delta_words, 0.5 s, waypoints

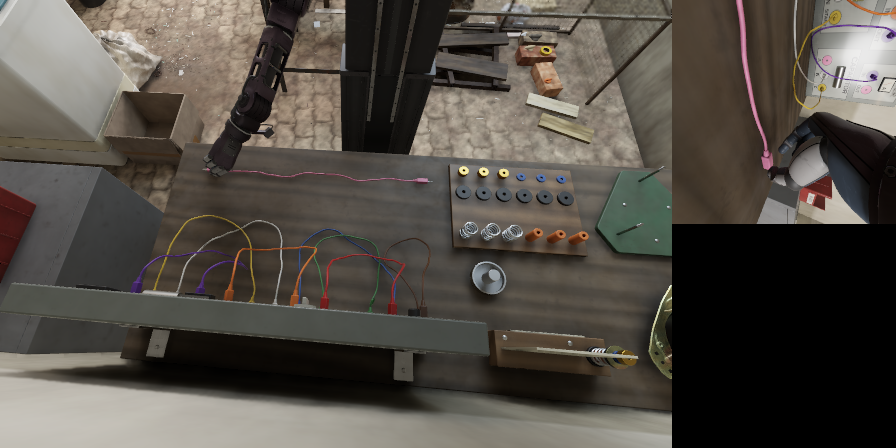R -341 713 444, -76 65 6, -8 0 -100, 11, tips 13 23 104, 13 56 105, 5 37 62, -8 34 55, -18 33 50. Base. Camera 739, -2 93 36, 100 3 0

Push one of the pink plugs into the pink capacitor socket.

R left 3 down 18 away 1 tipright 1 close 11t500507500i500491500m500500500r500500500l501501500 B500500500
